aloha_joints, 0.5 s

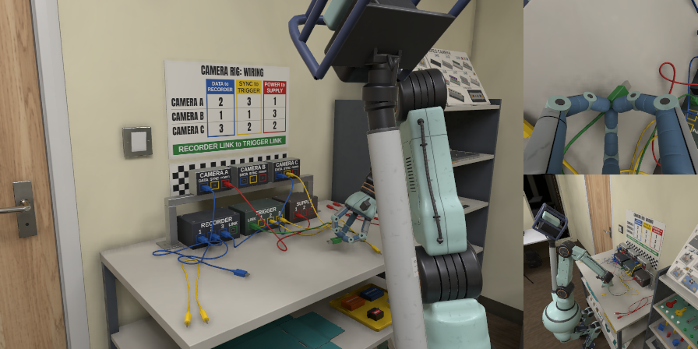R joints 41 -3 126 44 68 -74, 315 -85 885, 20 52 -83, 96 7 28, 5, tips 0 -10 133, 11 6 130, -8 6 133. Torso joints 91. Base. Camera -403 773 1296, 77 -61 -20, -62 -79 0
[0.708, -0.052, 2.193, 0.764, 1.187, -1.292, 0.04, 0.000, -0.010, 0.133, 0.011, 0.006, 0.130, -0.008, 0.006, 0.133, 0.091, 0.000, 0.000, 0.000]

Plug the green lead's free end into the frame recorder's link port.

[0.711, -0.061, 2.182, 0.758, 1.204, -1.279, 0.00, 0.000, -0.007, 0.131, 0.009, 0.005, 0.130, -0.003, 0.002, 0.130, 0.091, 0.000, 0.000, 0.000]
